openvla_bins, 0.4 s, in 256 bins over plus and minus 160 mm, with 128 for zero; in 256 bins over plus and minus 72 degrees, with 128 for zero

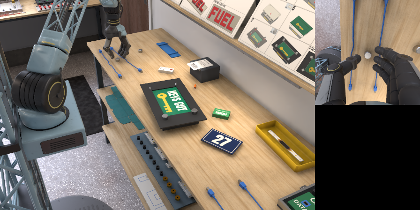R -230 -292 1859, 1 82 57, 85 -31 43, 35, tips 0 -31 176, 30 28 178, 0 28 178, -30 28 178. Camera 869, -2 -82 -57

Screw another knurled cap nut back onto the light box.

127 142 138 128 128 128 57 128 128 128 128 128 128 128 128 128 128 128 128
